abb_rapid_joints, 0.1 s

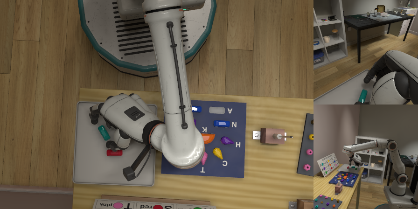R joints -1 20 87 -82 124 126, 563 -186 51, 21 -47 -86, -91 -41 0, 34, tips 21 28 177, 21 105 178, 9 62 105, -14 57 94, -30 55 84. Torso joints 285. Base. Camera 579 -42 1011, -7 1 -100, 15 99 0
MoveAbsJ [-0.6,19.8,86.8,-82.2,124.3,126.3], vmax, fine, tool0;
g_MoveTo 33.6;
Set_thumb [21.1,28.4,176.9];
Set_index [21.5,104.8,178.4];
Set_middle [9.1,61.7,105.3];
Set_ring [-13.8,57.4,93.9];
Set_little [-30.3,55.2,84.3];
Set_torso [285.0];
Set_base [0.0,0.0,0.0];

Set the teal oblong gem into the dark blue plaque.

MoveAbsJ [-0.6,20.0,86.7,-82.7,124.6,126.1], vmax, fine, tool0;
g_MoveTo 33.7;
Set_thumb [21.2,28.7,176.9];
Set_index [21.4,104.3,178.3];
Set_middle [9.1,61.7,105.2];
Set_ring [-13.8,57.4,93.6];
Set_little [-29.7,55.4,83.8];
Set_base [0.1,0.0,0.0];
